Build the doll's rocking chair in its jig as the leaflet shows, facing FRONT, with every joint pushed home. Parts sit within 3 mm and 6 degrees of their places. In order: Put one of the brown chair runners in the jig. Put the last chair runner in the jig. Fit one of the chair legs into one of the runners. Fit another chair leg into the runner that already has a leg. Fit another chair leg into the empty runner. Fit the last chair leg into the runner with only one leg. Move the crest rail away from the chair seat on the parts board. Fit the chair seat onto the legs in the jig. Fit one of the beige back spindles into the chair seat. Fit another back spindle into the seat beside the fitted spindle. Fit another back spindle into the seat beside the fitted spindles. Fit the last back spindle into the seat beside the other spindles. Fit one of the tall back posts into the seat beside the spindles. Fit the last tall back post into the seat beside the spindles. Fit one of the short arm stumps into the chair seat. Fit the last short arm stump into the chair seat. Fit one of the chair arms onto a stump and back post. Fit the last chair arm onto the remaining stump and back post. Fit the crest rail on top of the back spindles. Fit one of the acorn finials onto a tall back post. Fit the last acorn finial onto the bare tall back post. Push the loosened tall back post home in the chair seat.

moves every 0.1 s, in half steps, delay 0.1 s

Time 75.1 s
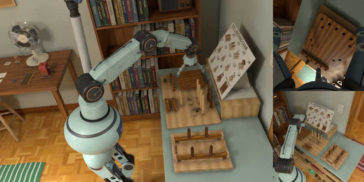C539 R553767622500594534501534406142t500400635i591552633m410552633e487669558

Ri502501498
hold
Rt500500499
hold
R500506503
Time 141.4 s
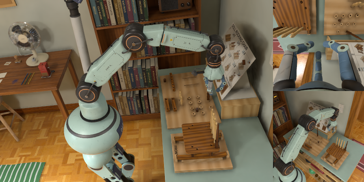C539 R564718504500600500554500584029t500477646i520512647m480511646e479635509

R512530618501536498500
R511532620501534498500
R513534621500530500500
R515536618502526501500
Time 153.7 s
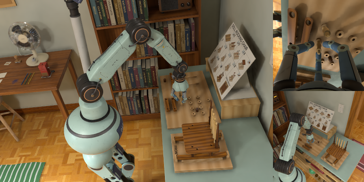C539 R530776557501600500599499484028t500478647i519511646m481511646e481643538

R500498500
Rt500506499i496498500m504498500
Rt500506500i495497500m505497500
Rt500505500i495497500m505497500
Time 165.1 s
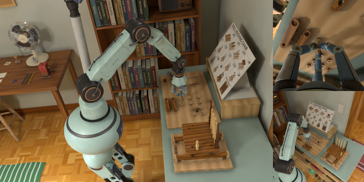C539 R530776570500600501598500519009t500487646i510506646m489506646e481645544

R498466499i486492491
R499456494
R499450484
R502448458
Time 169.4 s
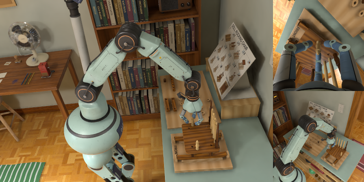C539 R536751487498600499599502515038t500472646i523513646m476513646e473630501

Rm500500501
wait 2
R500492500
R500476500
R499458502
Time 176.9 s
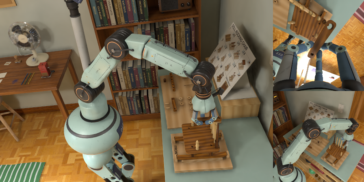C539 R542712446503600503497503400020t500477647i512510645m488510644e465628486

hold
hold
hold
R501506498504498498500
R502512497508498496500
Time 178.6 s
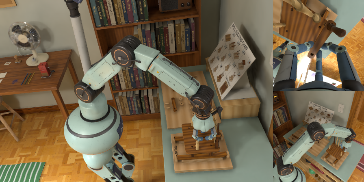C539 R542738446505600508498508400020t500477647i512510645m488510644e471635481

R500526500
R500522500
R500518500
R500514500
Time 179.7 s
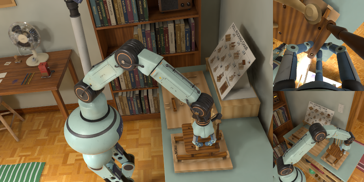C539 R542746446506600508498508400021t500476647i512510645m488510644e474639480

Rt500492500i512506501m489505501
Ri513506502m488505502
Rt500497500i511504502
Ri506501501m494501501
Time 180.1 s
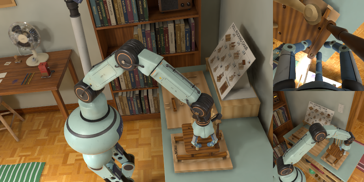C539 R542746446506600508498508400040t500468647i522515646m478514645e474639480

Rm497500501
hold
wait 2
R500492500
R500478500
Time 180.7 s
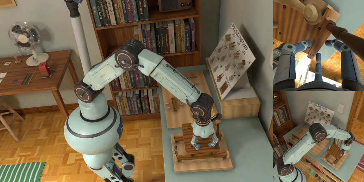C539 R542746446506600508498508400045t500469647i526515646m474515647e474639480

R498468506500498500500
R493466519500496500500
R485466542500492500500
R476468567498486499500
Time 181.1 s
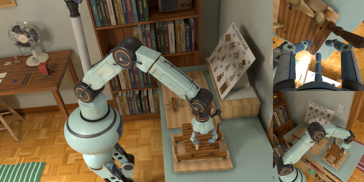C539 R541740448506600508500508400045t500469647i526515646m474515647e471635482

R469474590497476500500
R466482606497466500500
R470498608497460500500
R472512608496454499500
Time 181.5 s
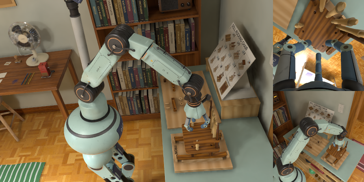C539 R535735467505600506517505402045t500469647i526515646m474515647e464625492

R476524603496450499500
R477530601497446500500
R481536597497446500500
R484540596497444500500
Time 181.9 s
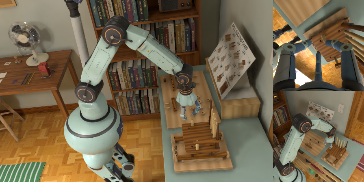C539 R530739490504600504553502415045t500469647i526515646m474515647e461621503

R485542595497444500500
R485546595498444499500
R486548593498446499500
R485548595497446500500
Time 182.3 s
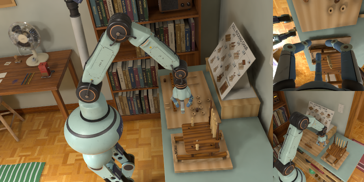C539 R527749511502600502583499445045t500469647i526515646m474515647e464623512

R485550597499448502500
R485550597499454502500
R484552596499460502500
R485554595500466500500
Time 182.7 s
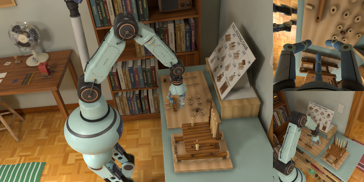C539 R523760533501600500598499481045t500469647i526515646m474515647e470628522

R486554580500476500500
R489554557500486500500
R494548534503494500500
R497540513
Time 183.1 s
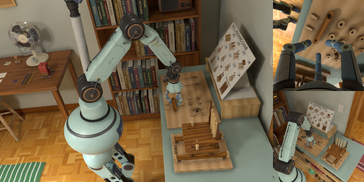C539 R520772550500600499600500500045t500469647i526515646m474515647e476635534

R499526502
R500510500500500500500
hold
hold
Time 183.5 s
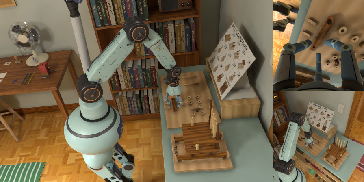C539 R520778552500600500600500501045t500469647i526515646m474515647e479639536

hold
R500514500
R501528498501500498500
R501530498
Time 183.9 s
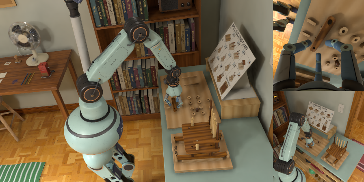C539 R520780552500600500600500501045t500469647i526515646m474515647e480640536

R500526500
R500516500
hold
hold
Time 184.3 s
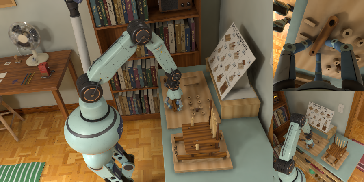C539 R520785552501600501600499501045t500469647i526515646m474515647e482644537

hold
Rt500506500i496498500m505497500
hold
Rt500506500i496498500
Rt500506500i496497500m505497500
Rt500506500i496497500m505497500
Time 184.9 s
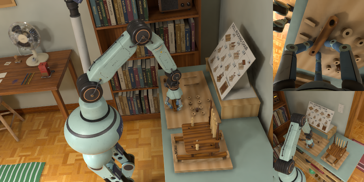C539 R520785552501600501600499501035t500475647i523513646m478513647e482644536

Rt500506500i496497500
Rt500501499i496497500m500500499
Rt500500499i495497500
Ri495496500
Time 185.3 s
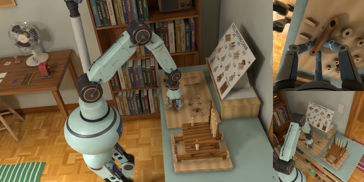C539 R520784552501600501600499501029t500478648i520512647m481512647e482644536

Rt500503499i499499499m501499500
Rt500507497i497497497m505496498
Rt500510497i493495496m509494497
R500492500
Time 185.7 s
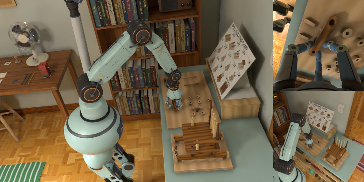C539 R520785552501600501600499501027t500477647i517511647m481512646e482644536

R500476500t500509497i495494497m504495498
R501454498500502500500t500508497i498494498m501495499
R501430496500506500500i500494499m499495499
R505416481500516500500
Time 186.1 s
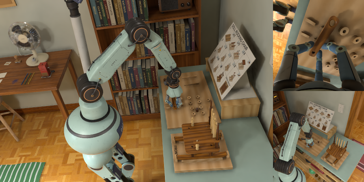C539 R520779552501600501600499501020t500478647i512510645m487511645e480640535

R512408459502530501500i501493499m499494499
R517408442502540501500
R520414435500548500500
R520422432500554500500
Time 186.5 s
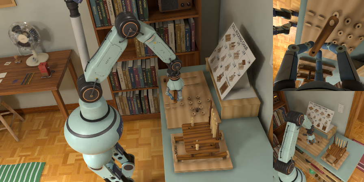C539 R523759544501600502598499480021t500478647i513510645m486510645e470628527

R520428432502558501500
R521430433502560501500
R520432432500562500500t500509496i501494499m498494499
R520434432500562500500
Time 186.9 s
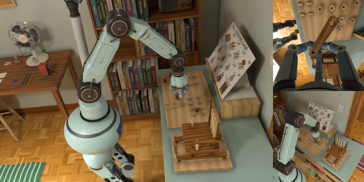C539 R527742528502600502580500440021t500477647i513510645m486510645e461621519

R521432430503562500500
R522432429503560500500
R522434429502558501500i496496498m503497499
R523434424502554501500
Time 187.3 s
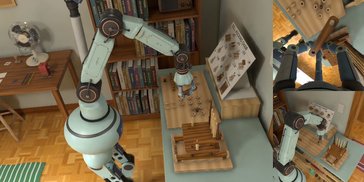C539 R532727513504600503544501410021t500477647i513509645m486509644e456617512

R524434423502548501500
R524442423500540500500
R525458426500528500500
R523476437500518500500i498494498m502495498
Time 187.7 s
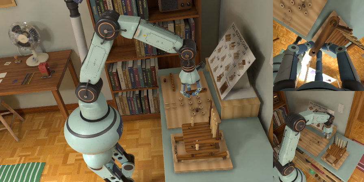C539 R537713496505600503508503400020t500478647i512510645m487510645e454616507

R518494453500510500500
R512508471500504500500
R504520488
R500520497
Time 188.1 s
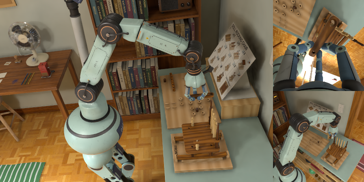C539 R541711485505600504498504400020t500478647i512510645m487510645e458619503

R500510500498500499500
hold
hold
R502510501
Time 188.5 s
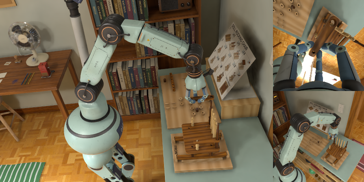C539 R541714484505600503498503400020t500478647i512510645m487510645e458619502

R502520501502500501500
R502524501
R501528498
R500540500
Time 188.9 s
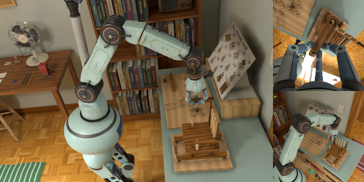C539 R541717484504600504498504400020t500478647i512510645m487510645e460620502

R500550500
R500558500
R500564500
R500562500
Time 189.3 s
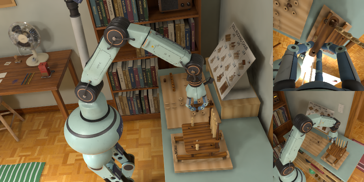C539 R541728484504600504498504400020t500478647i512510645m487510645e464623501

R500556500
R500546500
R500536500
R500526500
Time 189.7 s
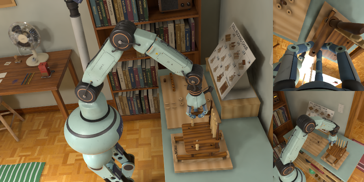C539 R541740484504600504498504400020t500478647i512510645m487510645e469627500

R500520500
R500518500
R500514500
R500508500
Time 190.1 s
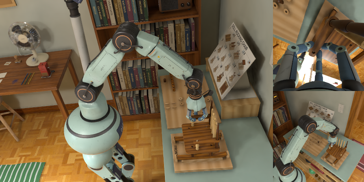C539 R541745484504600504498504400020t500478647i512510645m487510645e471629499

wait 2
Rt500508497i498496498m502496499
Rt500504498i499498499m501498499
Rt500499500i501500500m499500500
Rt500498500i502501500m498501500
Rt500496500i504502500m496502500
Rt500489500i514507501m487506501
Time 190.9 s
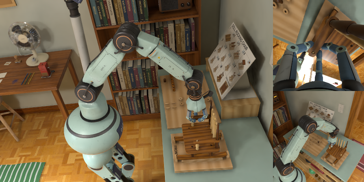C539 R541746484504600504498504400022t500476647i512511644m487511644e471629499

Rt500489500i515506502m487506502
Rt500494500m489504502
hold
Rt500502500
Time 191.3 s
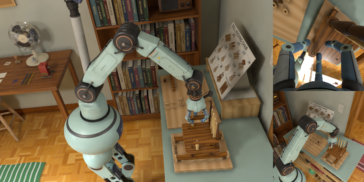C539 R541746484504600504498504400047t500465647i526516646m475516646e471629499

Rm498500500
Ri501500500
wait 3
R500490500
R500474500
